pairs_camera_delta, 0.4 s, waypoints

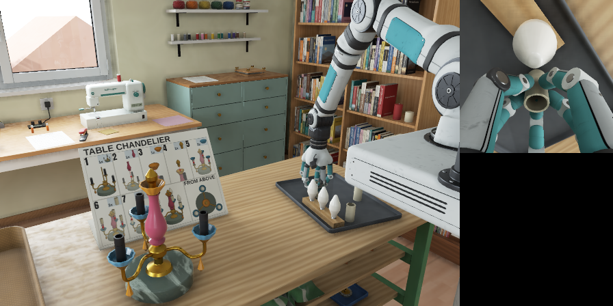R 306 118 1363, 0 94 34, -27 -33 91, 22, tips 0 -18 146, 18 -6 146, 11 16 146, -11 16 146, -18 -6 146. Base. Camera 628, -1 -94 -34

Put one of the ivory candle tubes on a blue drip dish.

position x=+0 y=-9 z=-4 grip=-14 thumb thumb_x=+0 thumb_y=+15 thumb_z=-8 index index_x=-19 index_y=+7 index_z=-12 middle middle_x=-11 middle_y=-17 middle_z=-12 ring ring_x=+13 ring_y=-18 ring_z=-13 little little_x=+19 little_y=+7 little_z=-12 | base forward=+0 left=+0 turn_left=+0.0
